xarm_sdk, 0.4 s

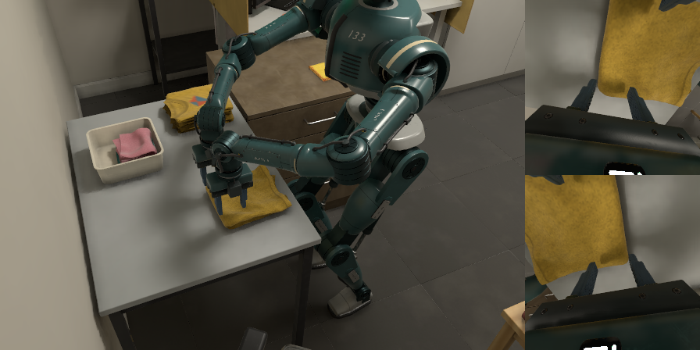R 515 38 64, 0 -1 -100, 100 2 0, 56. L 513 163 66, 0 -1 -100, -100 -2 0, 56. Base. Camera 764 1002 988, -28 -68 -68, -93 38 0
right.set_servo_cartesian([515.5, 38.3, 64.3, -180.0, 0.4, 91.1])
right.set_gripper_position(436)
left.set_servo_cartesian([513.4, 162.9, 66.3, 180.0, -0.4, -89.1])
left.set_gripper_position(434)
base.move(0.0, 0.0, 0.0)

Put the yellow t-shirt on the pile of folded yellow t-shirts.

right.set_servo_cartesian([516.4, 40.5, 37.4, -180.0, 0.4, 91.2])
left.set_servo_cartesian([513.1, 165.3, 38.6, 180.0, -0.4, -89.1])
base.move(0.1, 0.1, 0.0)
